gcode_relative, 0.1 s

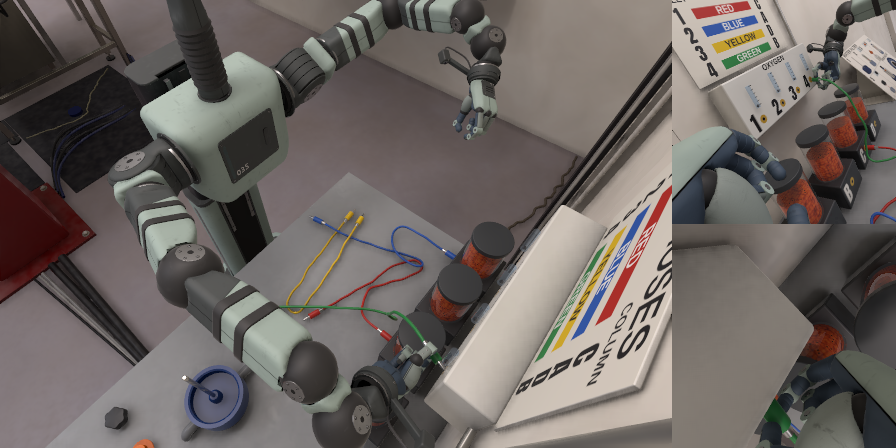R 667 -103 265, 11 99 3, 0 3 -100, 4, tips 15 25 91, 17 46 92, 6 38 53, -8 37 47. L 468 302 284, -2 -53 -85, -76 57 -33, 14, tips 14 -21 90, 14 -58 92, 6 -36 63, -8 -34 55. Base. Camera 675 -316 861, -38 40 -83, 75 66 -3

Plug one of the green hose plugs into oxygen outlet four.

T1 G91 G1 X0.2 Y-1.5 Z0.8 A-0.5 B0.0 C-0.9 S0.0
T2 G91 G1 X-0.1 Y0.3 Z-0.1
